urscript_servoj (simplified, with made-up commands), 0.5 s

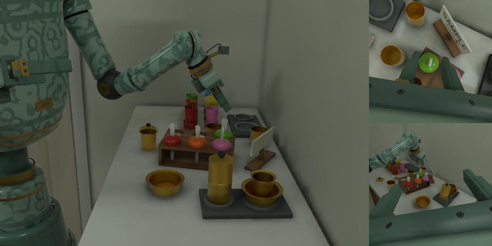R joints -9 31 19 135 -96 74 -88, 352 -190 1169, 43 90 -7, 86 -38 35, 110. L joints 24 3 -2 105 25 -120 -110, 525 314 989, 45 32 -83, 57 -82 -1, 38. Torso joints 420. Base. Camera 825 -706 1326, -36 86 -35, 92 39 2
right: servoj([-0.1508, 0.5393, 0.3288, 2.3628, -1.6787, 1.2865, -1.5406])
right: rq_move(0)
left: servoj([0.4228, 0.0542, -0.0273, 1.8339, 0.4369, -2.1012, -1.9115])
left: rq_move(167)
set_torso([0.420])
set_base([0.000, 0.000, 0.0000])

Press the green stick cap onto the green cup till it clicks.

left: servoj([0.4078, 0.0692, -0.0569, 1.8001, 0.4178, -2.0382, -1.9008])
set_base([0.000, 0.000, -0.0001])
